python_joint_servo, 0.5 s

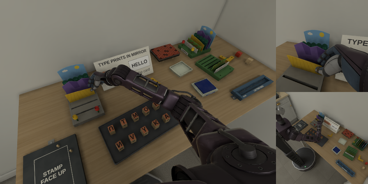R joints 42 24 -48 93 43 -50 57, 569 33 71, -1 66 -75, 100 6 4, 13, tips 13 27 105, 20 52 106, 5 52 106, -9 34 55, -18 33 50. Torso joints 718. Base. Camera 121 -28 552, 57 -22 -79, -36 -93 0
arm.servo_j([0.736, 0.418, -0.837, 1.615, 0.757, -0.873, 0.990])
arm.gripper.move(0.013)
arm.move_thumb(0.013, 0.027, 0.105)
arm.move_index(0.020, 0.052, 0.106)
arm.move_middle(0.005, 0.052, 0.106)
arm.move_ring(-0.009, 0.034, 0.055)
arm.move_little(-0.018, 0.033, 0.050)
torso.move(0.718)
base.move(0.000, 0.000, 0.000)

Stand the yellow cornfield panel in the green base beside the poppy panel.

arm.servo_j([0.726, 0.398, -0.843, 1.596, 0.735, -0.859, 0.992])
arm.gripper.move(0.010)
arm.move_thumb(0.013, 0.029, 0.105)
arm.move_index(0.020, 0.049, 0.106)
arm.move_middle(0.005, 0.049, 0.105)
arm.move_little(-0.017, 0.033, 0.049)
